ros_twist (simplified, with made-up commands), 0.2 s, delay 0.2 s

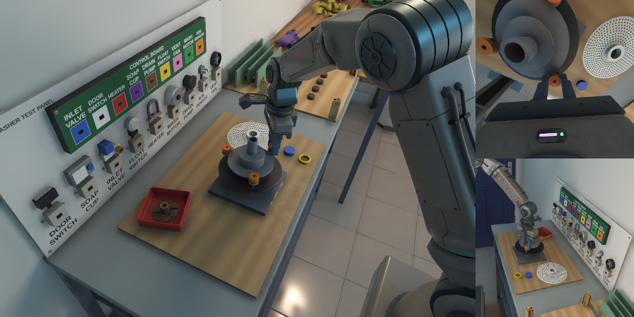R 517 -253 960, 0 0 -100, 64 -77 0, 25. Base. Camera 275 358 1527, 36 -63 -69, -85 -53 4

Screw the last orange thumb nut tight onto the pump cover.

twist: {linear: {x: 0.000, y: 0.000, z: 0.000}, angular: {x: 0.00, y: 0.00, z: -0.86}}
gripper: {position: 0.000}
cmd_vel: {linear: {x: 0.000, y: 0.000}, angular: {z: 0.00}}
